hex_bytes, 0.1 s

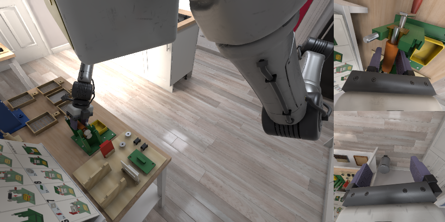R 476 406 518, -2 100 7, 91 4 -41, 94. L -397 610 490, -28 89 -35, 56 45 70, 38. Base. Camera 721, 2 72 69, 100 -3 0

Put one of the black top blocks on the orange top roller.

8008008008008008000007FD7FD7F4800800800996800800800
